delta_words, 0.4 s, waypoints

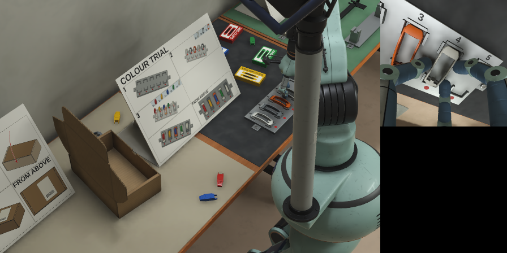R 340 1302 1459, 0 100 0, 63 0 78, 32, tips 0 -27 147, 18 13 144, -18 13 145. Base. Camera 2131, 0 71 70, 100 0 0

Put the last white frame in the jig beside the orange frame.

R right 0 ccw 1 open 19t500498500i514503503m487504503 B500500500
